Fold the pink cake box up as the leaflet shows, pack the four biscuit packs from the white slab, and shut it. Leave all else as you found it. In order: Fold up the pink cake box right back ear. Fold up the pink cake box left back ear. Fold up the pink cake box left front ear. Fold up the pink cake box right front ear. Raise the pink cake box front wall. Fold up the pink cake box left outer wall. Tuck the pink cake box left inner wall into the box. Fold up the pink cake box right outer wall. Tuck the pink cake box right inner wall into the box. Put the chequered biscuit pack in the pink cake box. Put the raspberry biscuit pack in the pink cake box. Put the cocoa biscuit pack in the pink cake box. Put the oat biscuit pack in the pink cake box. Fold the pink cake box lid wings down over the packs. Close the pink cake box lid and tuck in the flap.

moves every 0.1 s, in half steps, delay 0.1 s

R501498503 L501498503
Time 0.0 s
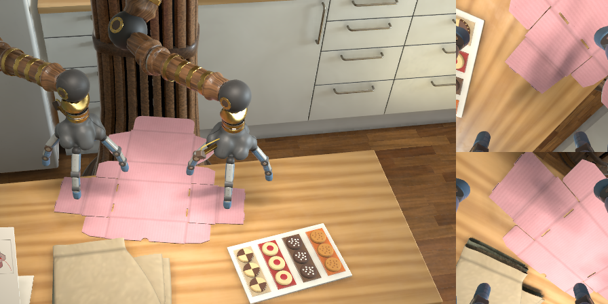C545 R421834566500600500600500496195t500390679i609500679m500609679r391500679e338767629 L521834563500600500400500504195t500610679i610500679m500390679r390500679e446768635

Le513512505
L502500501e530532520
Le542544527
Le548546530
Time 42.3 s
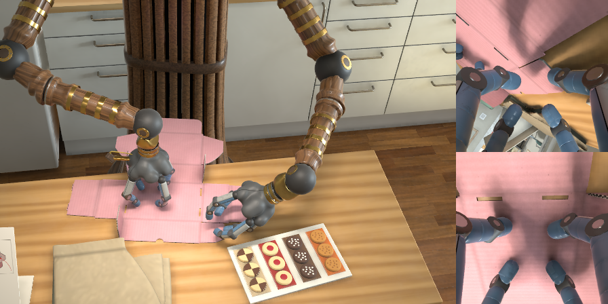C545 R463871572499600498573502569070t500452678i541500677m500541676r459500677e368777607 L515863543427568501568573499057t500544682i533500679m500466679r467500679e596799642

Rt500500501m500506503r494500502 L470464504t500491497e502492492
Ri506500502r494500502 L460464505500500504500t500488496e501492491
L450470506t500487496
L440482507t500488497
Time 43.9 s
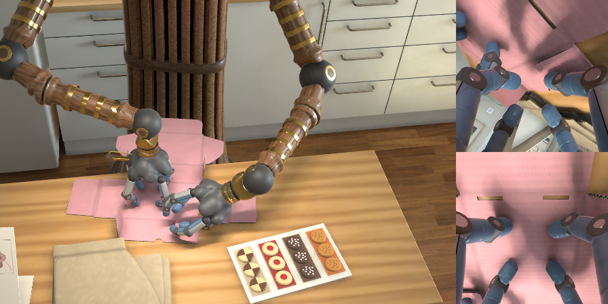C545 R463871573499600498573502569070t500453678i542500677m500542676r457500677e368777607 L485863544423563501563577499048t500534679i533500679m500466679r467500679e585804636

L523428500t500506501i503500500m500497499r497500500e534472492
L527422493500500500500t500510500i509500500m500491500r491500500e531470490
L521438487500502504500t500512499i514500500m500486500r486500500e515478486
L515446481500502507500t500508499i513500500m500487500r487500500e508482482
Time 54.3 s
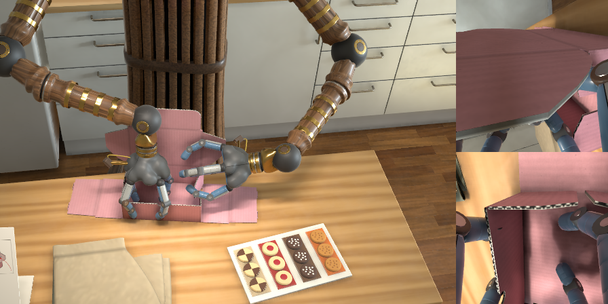C545 R463862557500597475571518568085t500450678i554502680m504555680r451500679e366770604 L493845571404529500522570568076t500547678i549500679m500452679r459496677e609794658

R483414493498500499500t500518494i471499489m497470489r525500490e475456491 Lt500510502r483508503
R468430503504502493500t500517494i476500491m499476491r523500491e455466506 Lr483509502
R455444511511506485500t500515494i480500492m499480492r520500492e436482528 Lt500510502r482509502
R449462517514510480500t500490506i514500509m500514509r486500509e429500544 Lr482510502
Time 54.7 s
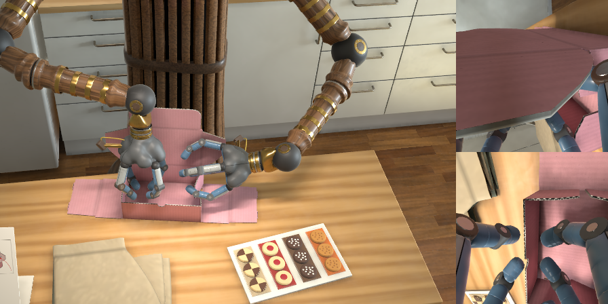C545 R459845556503597476572514567033t500470672i523500669m500523669r477500669e356763606 L493845571404529500522571567077t500548679i549500679m500452679r456497678e609795658

R447478520516512477500t500492508i514500511m500513511r486500511e428508553 Lr481510502
R449488521516510477500t500497507i508500510m500508510r491500510e431518560 Lr481510502
R450490522516510477500t500508502i494500503m500494503r506500503e439522562 Lr480510502
R452492523517510478500t500512500i488500500m500488500r511500500 Lr480510502
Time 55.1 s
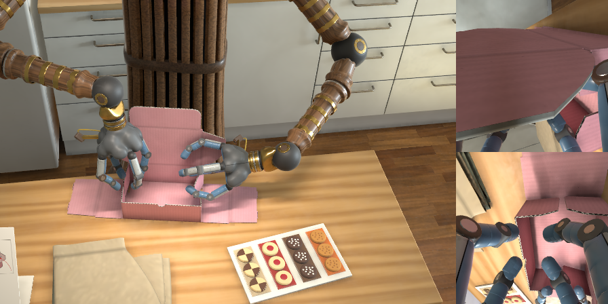C545 R448840561518597486578495562046t500466679i532500679m500532679r468500679e340766619 L493845571404529500522571567078t500549679i549500679m500452679r455498678e610794658

R453492522517510478500t500513500i487500500m500487500r513500500 Lr480511502
R451494521516512477500t500512500i494500500m500494500r511500500 Lt500508501r479511501
R451494521516512477500t500505500i494500500m500494500r506500500
R448496519515512478500t500503498i494500497m500494497r505500497 Lr479511501
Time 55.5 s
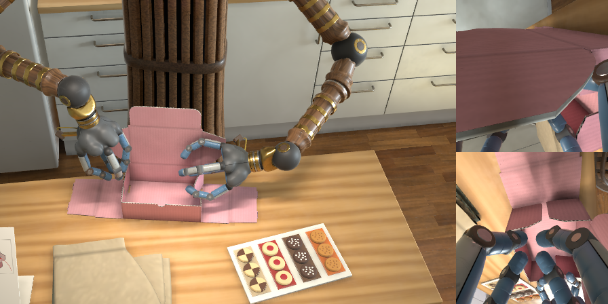C545 R438838566534594495581474553019t500481679i520500680m500520680r481500680e330771634 L493845571404529500522571567079t500550679i549500679m500452679r454499679e610794658

R447502516515512478500t500510494i482500491m500482491r516500491 Lt500507501r478511501
R446510513515514481500t500501500i498500499m500498499r502500499
R444516509515516481500t500504498i493500497m500493497r507500497e479522562
R443520507514518483500t500500501i499500499m500499499r501501499e481520561 Lt500506501r478511502
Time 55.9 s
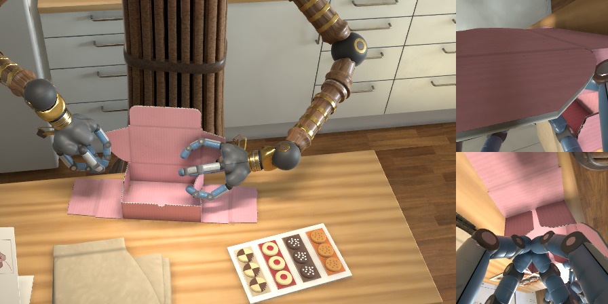C545 R427839570548588500580456541008t500485677i512500677m500513677r488500676e323777649 L493845572404529500522571566079t500550679i549500679m500452679r453499678e610794658

R441522506514518483500t500503498i495500497m500494497r506500497 Lr478512502
R441522506514518483500t500500501i500501500m500499500r501500500 Lr477512502
R440522505513520485500i501501501m500500501r500500501 Lt500505501
R442528504513518485500
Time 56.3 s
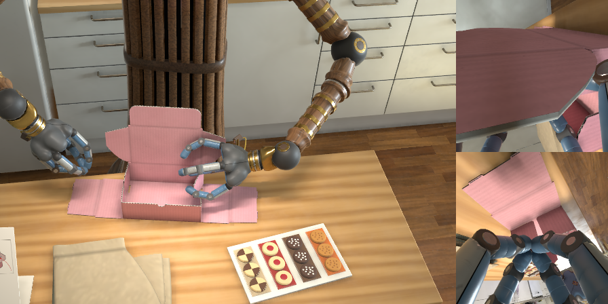C545 R414843571560580501578442524007t500486677i512500676m500512677r488499676e322783662 L493845572404530500522572566079t500550679i549500679m500452679r452499679e610794658

R445532503514518483500t500499501i504500502m500503502r496501502
R455548502513518485500i503500502e511528534
R467564502511516485500e517532523 Lt500504501
R481576501510512487500e525538512 Lr477512501
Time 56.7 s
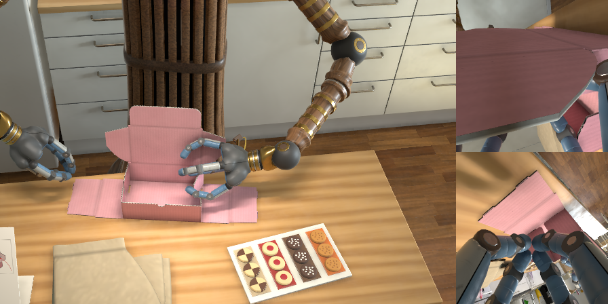C545 R403852571570572500572431507011t500485678i515500679m500515679r485500678e324789670 L492845572404530500522572566079t500550679i549500679m500452679r452500679e610794658

R496578500509508489500e531540502
R503554499
R502522501502502501500 Lt500504500
hold
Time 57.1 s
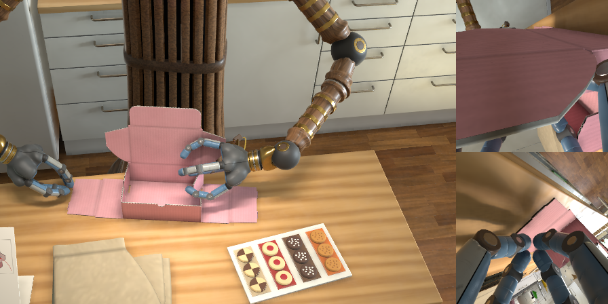C545 R402865571575566500566425500011t500485679i516500679m500515679r484500679e329795671 L492845572404530500522572566079t500550679i549500679m500452679r452499679e610794658

R502498501 Lt500503500
Lr477513500
hold
hold
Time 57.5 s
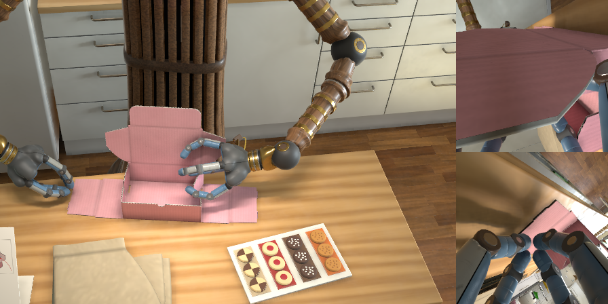C545 R402865571574567500567426500011t500485679i516500679m500515679r484500679e328795671 L492845572404530500522572566078t500549678i549500679m500452679r453500679e610795658

R501500498
Lr475512501
R500500500 Lt500504501
R500500500
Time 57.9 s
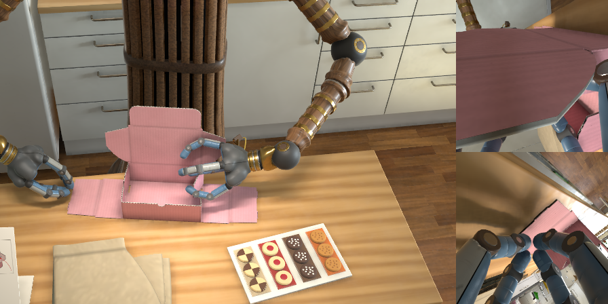C545 R401865571574567500567426500011t500485679i516500679m500515679r484500679e328795671 L492845572404530499522572566078t500549678i549500679m500452679r453500679e610795658

Lr474512501
R504506500
R511522501500502500500
R517530503 Lt500503501r473512501
R521518500500502500500
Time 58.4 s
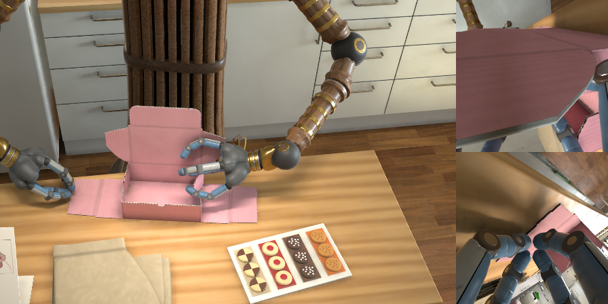C545 R403869571574567499567426499011t500485678i516500679m500515679r484500679e330797671 L492845572404530499522572566078t500549679i549500679m500452679r453500679e610795658

R519500499 Lt500503502
R513486501t500498501
R511478501t500498501 Lr474512501
R513470501e490488497
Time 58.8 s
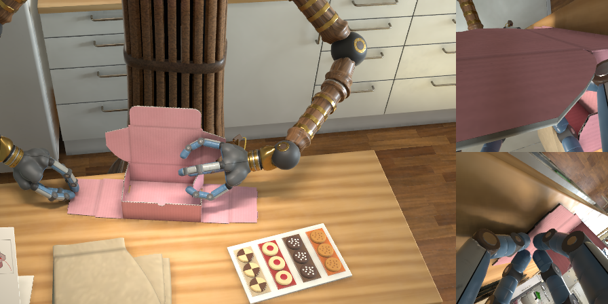C545 R405867571574567499567426499014t500482680i516500679m500515679r484500679e330797671 L492845572405530499522572566078t500549680i549500679m500452679r451500679e610794658

R519466499t500502499
R528462500 Lt500502500
R538464501t500506498 Lr475511501
R544468500 Lt500503500r479511501
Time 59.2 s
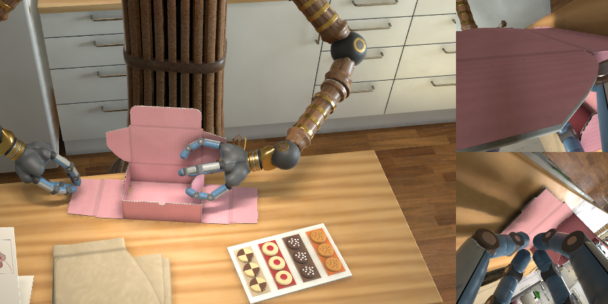C545 R410860571574567499567426499012t500484679i516500679m500515679r484500679e328795670 L492845572405530499522572566077t500548679i549500679m500452679r448501680e610794658

R542468499t500501500 Lr480511501
R546472501e502498488 Lt500504500
R550480501t500499500e504500484 Lr481510500
R558486499e511504481 Lr482510500
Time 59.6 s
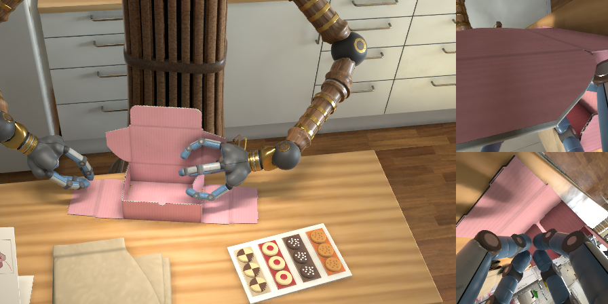C545 R420854571574567499567426499011t500485679i516500679m500515679r484500679e329794668 L493845572404530499522572566076t500547679i549500679m500452679r448501680e610795659

R563494499e516510479 Lr483510500
R561506498e520514481 Lt500505501r484510500
R539520500e518514489
R490534501e508510507 Lt500506501r485510500
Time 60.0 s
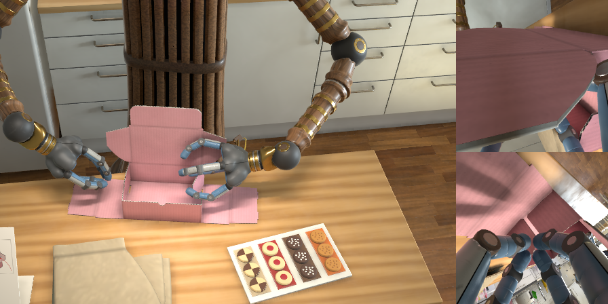C545 R432855571574567499567426499011t500484679i516500679m500515679r484500679e333797664 L493845571404529499522572566076t500547678i549500679m500452679r449501680e610794658

R449546501e500508521
R432550502e499508522 Lr485509501
R448544502e501506514
R490530501e506506501 Lt500507501r485509501
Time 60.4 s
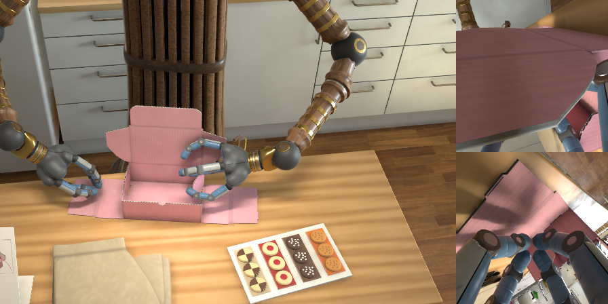C545 R420865571575567499567425499011t500484679i516500679m500515679r484500679e333799668 L493845571404530499522572566076t500548678i549500679m500452679r449501679e610794658

R518518501 Lr486509501
R516508500
Lt500507502r486508501
Lr486508501
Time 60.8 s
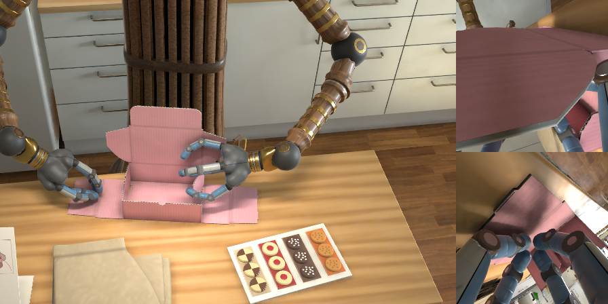C545 R423868571574567499567426499011t500484679i516500679m500515679r484500679e334799667 L493845571404529500522572566076t500548678i549500679m500452679r450501679e609794658

Lt500508502r487508501
hold
R500496500
R483470502
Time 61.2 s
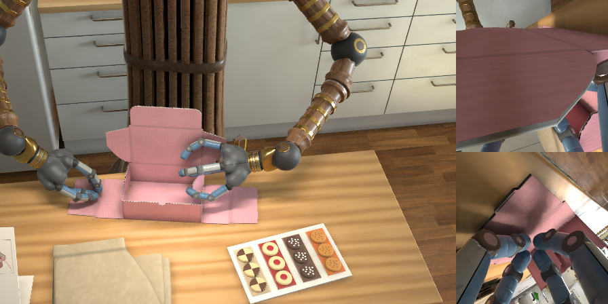C545 R422868571574567499567426499011t500484679i516500679m500515679r484500679e334799667 L493845571404529500522571566077t500548679i549500679m500452679r450500679e609794658

R460436502 Lr488508501
R432442502e465468517
R419476504e471476518 Lt500508501
R430524501e492496514
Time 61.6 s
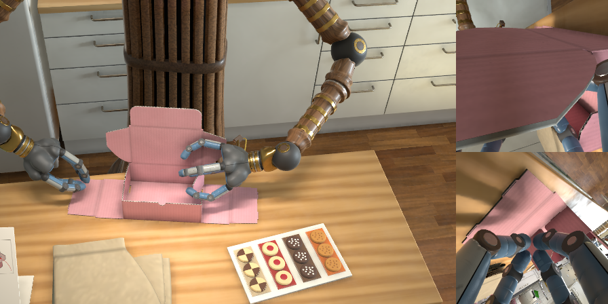C545 R409858571574567498567426499011t500484679i516500679m500515679r484500679e327794671 L493845571404529500522571567077t500548679i549500679m500452679r451500679e609794658

R461562500501500498500e512514502 Lt500509502
R487564499 Lt500509502
R502542501 Lr488508501
R513518501
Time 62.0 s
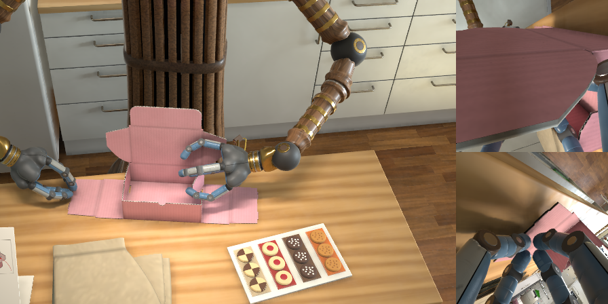C545 R404869571575566499566425498011t500484679i516500679m500515679r484500679e330797671 L493845571404529500522571567077t500548679i549500679m500452679r451500679e609794658

R522504501 Lr488507501
R521492500
R516482500t500498501 Lt500509501
R518476501 Lr489507500
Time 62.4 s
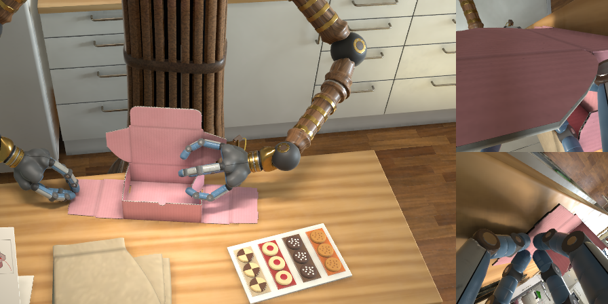C545 R406868571574567498567426498015t500481680i516500679m500515679r484500679e330797671 L492845571404530500522571567077t500548679i549500679m500452679r451500679e609794658

R520468502t500503499
R527464502t500506498e493490496 Lr489508501
R537464500t500508497e495492493
R546466501t500508497e501498491 Lt500509502
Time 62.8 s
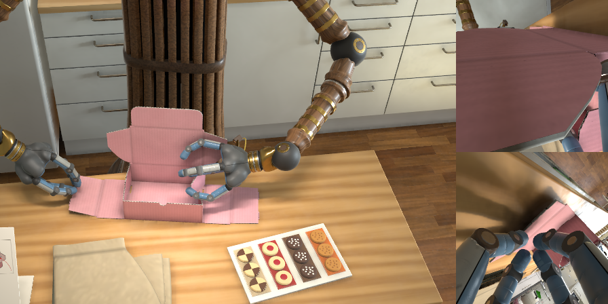C545 R409861571573568498568427498014t500482680i516500679m500515679r484500679e328794671 L493845571405530500522571567078t500550679i549500679m500452679r450500679e609794658

R552468502e503502490 Lt500507501r491506501
R556474502t500503499e507504488 Lt500498500i495500499m500505499r503503499
R551476499t500499500e507504488 Lt500493498i491500497m500510497r509502497
R553478500t500497501e509504484 Li491500498r509503498
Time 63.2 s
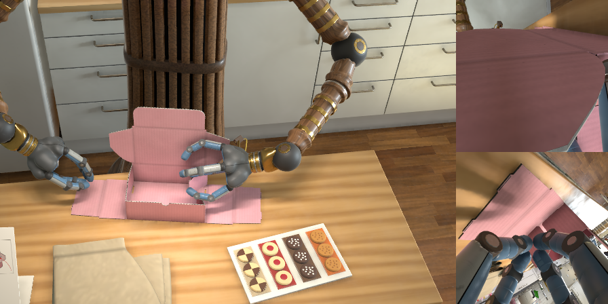C545 R420855571574567499567426498008t500487678i516500679m500515679r484500679e329794668 L494846571404530500522571567070t500546678i545500678m500456678r456496677e609795658

R559486502e514506480 Lt500498500i496500500m500503499r503504500
R560498500 Lt500502501i501500501m500497501r497505501
R555510501 Lt500504502i507500502m500492503r490504503
R517526503 Lt500505501i507500501m500492502r487505503
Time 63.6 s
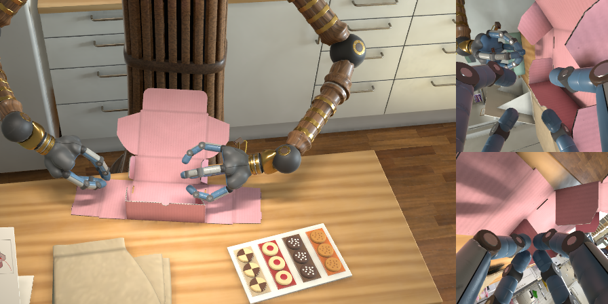C545 R432854571574567499567426498011t500484679i516500679m500515679r484500679e332797664 L493846571404528500521572566069t500545678i543500678m500457678r461495676e609796659

R466542503 Lt500504501i506500501r485506503
R436550503 Lt500504501r485507503
R434550503e497504517 L498506503r485507503
R467538502e500502504 Lr484508502
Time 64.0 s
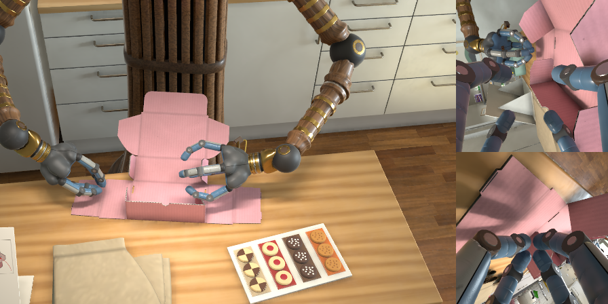C545 R422864571575566498566425498011t500484679i516500679m500515679r484500679e333799668 L493846571404528500521572566078t500549679i548500678m500451679r456495678e609796659

R506524501e508506493 Lr485509502
R521512500 Lt500501500r485510502
Lr484511501
Lt500499499r484511501
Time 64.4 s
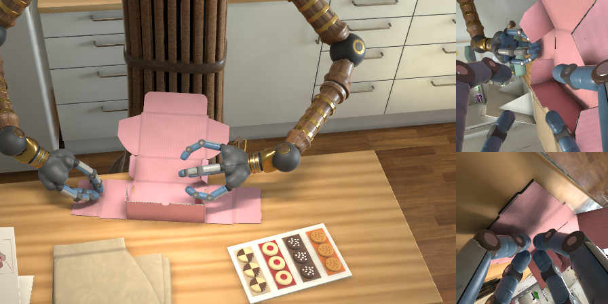C545 R423868571575567499567425498011t500484679i516500679m500515679r484500679e334800667 L493846571404528500521572566079t500550679i548500678m500451679r455497679e609795659

Lr483512501
Lt500499500
Lr482512502
Lr482512502
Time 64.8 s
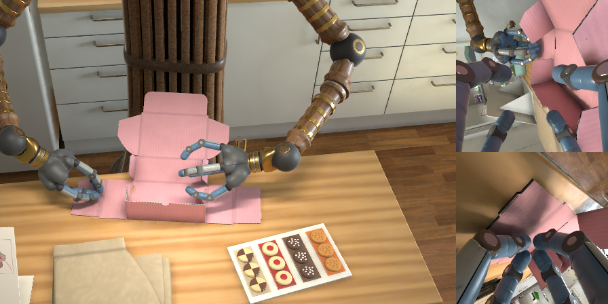C545 R423868571574567498567426498011t500484679i516500679m500515679r484500679e334800667 L493846572404529500521572566078t500549679i548500678m500451679r454498678e609795659

R500498500 L502502497r481512502
R493494500 L504480489e503490483
R487490502 L505466482498504499500r482509501e508480474
R485490503 L502474488479514493500e507476467
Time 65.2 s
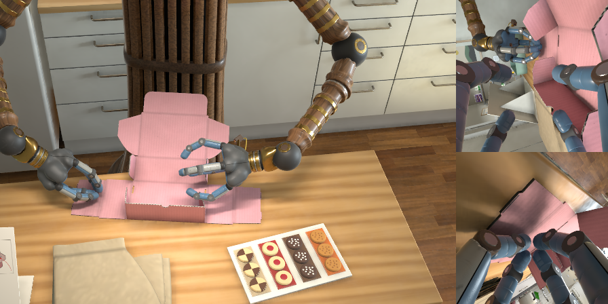C545 R422867571574567498567426498011t500484679i516500679m500515679r484500679e333799668 L493841569405530500523573565078t500549679i548500678m500451679r440508680e610793656

R485490503 L497484494464522486500r497505499
R485488503 L495488497457524482500r507496500
R484490504 L495488497454524483500r513491499
R484492504 L495490497454524483500r513490499e505470466
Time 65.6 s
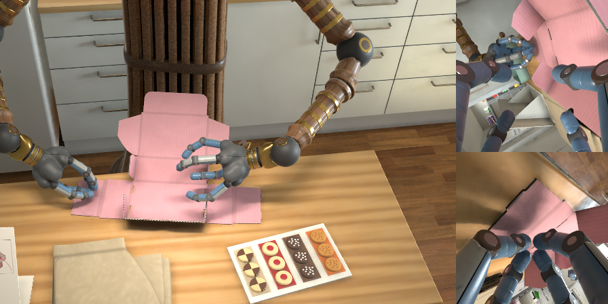C545 R418865571574567498567426498011t500484679i516500679m500515679r484500679e332798669 L493839567409542505541585534078t500549679i548500678m500451679r442506680e612787650

R485494503 L493490496455524481500r509494499
R484494500 L493492496457526478500
R483496502 L492494498460526477500
R483496502 L488494500461526475500e505450450
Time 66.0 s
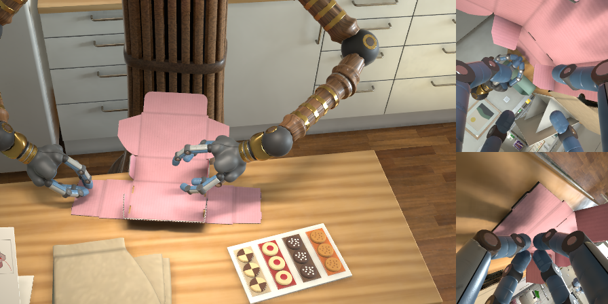C545 R415864571574567498567426498011t500484679i516500679m500515679r484500679e331797670 L491838566418557506557582496078t500549679i548500678m500451679r450500679e614779642

R485496503 L486494504463528472500r501500500e504438440
R484496504 L485496505467528469500e498430432
R482496503 L480500507470528467500e486428423
R483498502 L478502510473528462500
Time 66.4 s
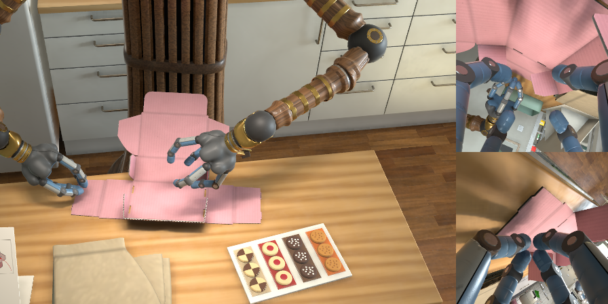C545 R411863571574567498567426498011t500484679i516500679m500515679r484500679e329796671 L488839567435576505569562463078t500549679i548500678m500451679r451500679e614764628

R483500502 L477506512478528458500
R483500502 L474510513481528457500
R481500501 L475516511482528455500
R483502502e495492497 L480526511486524453500
